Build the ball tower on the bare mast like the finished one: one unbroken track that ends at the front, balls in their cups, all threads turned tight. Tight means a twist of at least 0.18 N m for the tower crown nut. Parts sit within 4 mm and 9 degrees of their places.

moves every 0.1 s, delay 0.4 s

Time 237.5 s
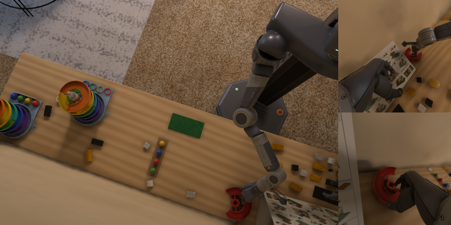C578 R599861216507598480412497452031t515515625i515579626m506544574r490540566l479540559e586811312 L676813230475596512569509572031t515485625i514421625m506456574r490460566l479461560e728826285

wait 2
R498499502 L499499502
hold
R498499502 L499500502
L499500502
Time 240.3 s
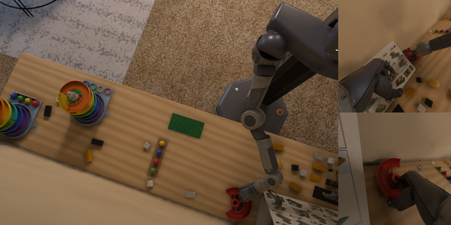C578 R600876215506598480409497459021t515522625i515572626m506544574r490540566l479540559e595811310 L675813231475596512569509572031t515485625i514421625m506456574r490460566l479461560e728826285

R499482502500499500500m500500497r500500497l501501498
R499471504500495500500m500500497r500500497l501500498e479499503
R497464507500490500500m500500497r500500497l500500498
R495465510500485500500
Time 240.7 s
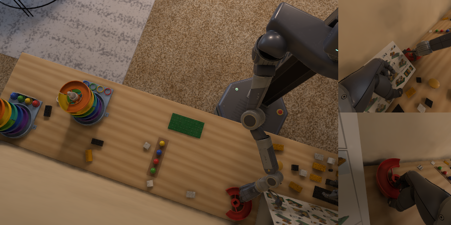C578 R600876215506598480409497459019t515523624i516570625m506544571r490540564l479540557e595811310 L675813231475596512569509572031t515485625i514421625m506456574r490460566l479461560e728826285

R495469512500482500500m500500497r500501497l500500498
R495473512500481500500
R495475512500481500500m500500497r500501497l500501498
R495476512500481500500
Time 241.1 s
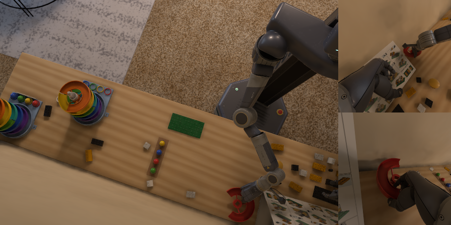C578 R599863217508598480414497449019t515523624i516570625m506544568r490540560l479540555e586811312 L675813231475596512569509572031t515485625i514421625m506456574r490460566l479461560e727826285

R495476511500481500500m500501498r500501498l500501498e478498512
R495476511500481500500e479496511
R495476512500481500500e481496510
R495476512500481499500r500502499l500501500e482496509
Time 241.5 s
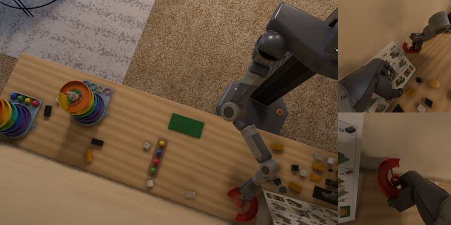C578 R597851222513598484432497427019t515523624i516570625m506544565r490541558l478540552e574815319 L675813231475596512569509572031t515485625i514421625m506456574r490460566l479461560e728826285

R495476511500481499500e483494508
R495476511500481500500
R495476512500481500500
R495476512500481500500
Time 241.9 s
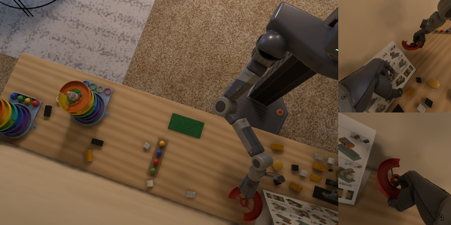C578 R595841227517598488456497410020t515523624i516570625m506545563r490541556l478541551e564814325 L675813231475596512569509572031t515485625i514421625m506456574r490460566l479461560e727826285

R495476512500481500500
R495476511500481500500
R495476511500481500500
R495477512500481500500
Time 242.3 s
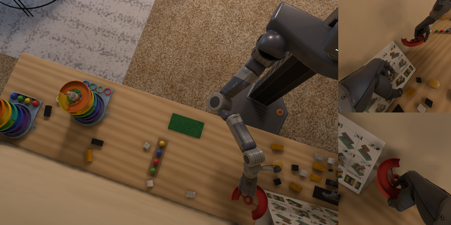C578 R593832231520598493481497402020t515523624i516570625m506545563r490543555l478542551e558811328 L675813231475596512569509572031t515485625i514421625m506456574r490460566l479461560e727826285

R495477512500481499500
R495476512500481499500
R495476512500481500500
R496476511500481500500e495481494
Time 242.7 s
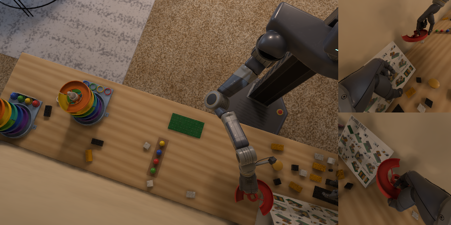C578 R591820236521598500514497401020t515523624i516570625m506545563r490543555l478542551e553806328 L675813231475596512569509572031t515485625i514421625m506456574r490460566l479461560e727826285

R496476511500481500500
R495477512500481500500
R496477512500481500500
R496476512500481500500
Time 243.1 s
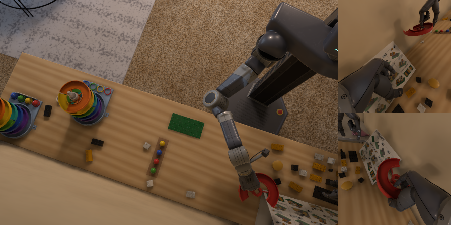C578 R589810241520598506542497409020t515523624i516570625m506545563r490543555l478542551e551801327 L675813231475596512569509572031t515485625i514421625m506456574r490460566l479461560e727826285

R496476512500481500500
R496477512500481500500
R496479511500483500500
R497487508500490500500
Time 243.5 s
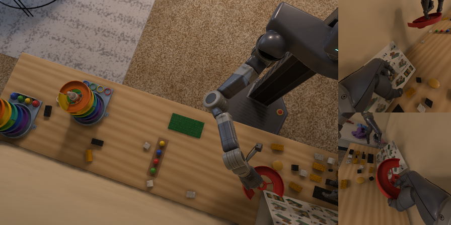C578 R587799246518598511567497425020t515523624i516570625m506545563r490543555l478542551e550792323 L675813231475596512569509572031t515485625i514421625m506456574r490460566l479461560e727826285

hold
hold
R500500501500500500500
hold
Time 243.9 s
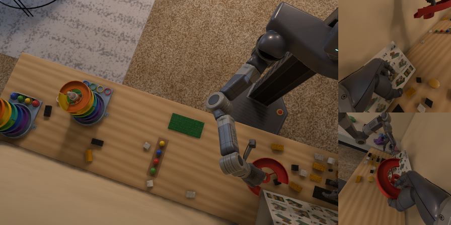C578 R585790251514598515584496446020t515523624i516570625m506545563r490543555l478542551e551783319 L675813231475596512569509572031t515485625i514421625m506456574r490460566l479461560e727826285

Rt503520496m500500499 B500499500
B501497500
R499499502 B502493500
B502487500
R497499502500500499500 B503481500
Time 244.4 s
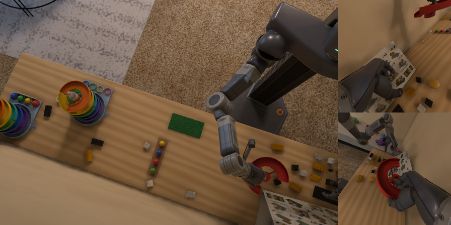C578 R585790251514598516585497447020t515523624i516570625m506545563r490543555l478542551e552782318 L675813231475596512569509572031t515485625i514421625m506456574r490460566l479461560e727826285

B504477500
B505472500
R500500501 B506467500
B507463500
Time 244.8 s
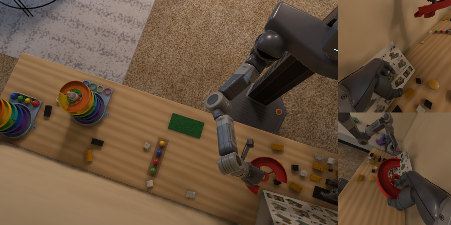C578 R583790252513598516585497447020t517523625i516570625m506545562r490543555l478542551e549782319 L673813231475596512568509572031t515485625i514421625m506456574r490460566l479461560e724826286

B508459500
B509454500
B510450500
B510446500
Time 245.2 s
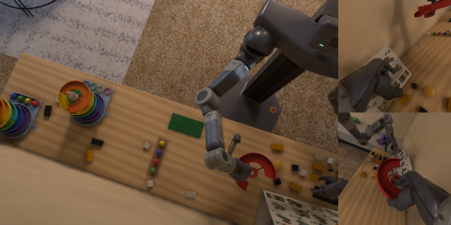C578 R570790256514598516585496447020t517523625i516570625m506545562r490543555l478542551e537782324 L661813236475596512569509572031t515485625i514421625m506456574r490460566l479461560e713826290

Rt501520495 B510443500
B511440500
B512438500
B512435500
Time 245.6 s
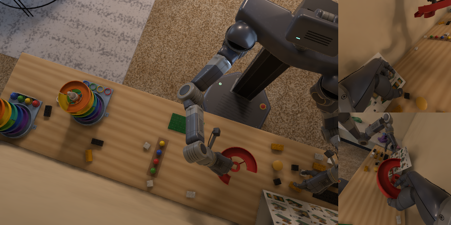C578 R551790262514598516585496447020t517523625i516570625m506545562r490543555l478542551e517782330 L641813242475596512569509572031t515485625i514421625m506456574r490460566l479461560e693826297

B513433500
B513432500
B513430500
B513429500
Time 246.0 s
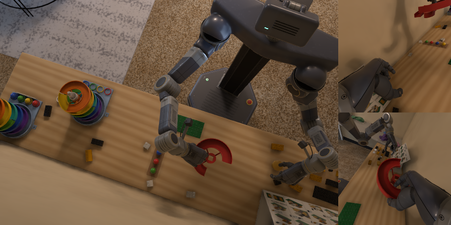C578 R525790271514598516585496447020t517523625i516570625m506545562r490543555l478542551e492782339 L616813251475596512569509572031t515485625i514421625m506456574r490460566l479461560e668826305

B513429500
B513429500
L500499501 B513429500
B513430500
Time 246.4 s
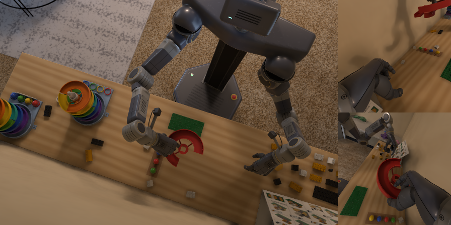C578 R496790281514598516585496447020t517523625i516570625m506545562r490543555l478542551e462782349 L586813261475596512569509572031t515485625i514421625m506456574r490460566l479461560e638826316

B513431500
Rt500520495 B513432500
B513434500
B512436500
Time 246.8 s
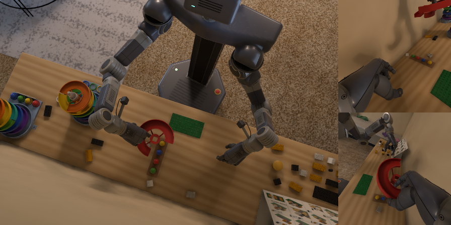C578 R469790290514598516585496447020t517523625i516570625m506545562r490543555l478542551e432782359 L559813270475596512569509572031t515485625i514421625m506456574r490460566l479461560e608826326

B511439500
B511442500
B511445500
B510448500
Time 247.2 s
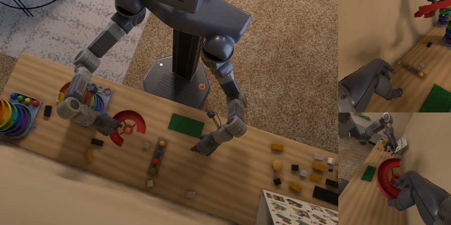C578 R436790302514598516585496447020t516523625i516570625m506545562r490543555l478542551e402782369 L526813282475596512569509572031t515485625i514421625m506456574r490460566l479461560e578826336

B509452500
B508456500
B507460500
B506465500
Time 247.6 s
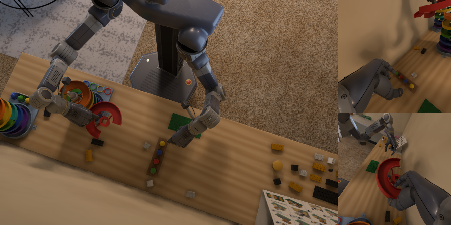C578 R410790310514598516585496447020t515523625i516570625m506545562r490543555l478542551e377782378 L500813290475596512569509572031t515485625i514421625m506456574r490460566l479461560e553826345

B506470500
B505474500
B504479500
B503485500
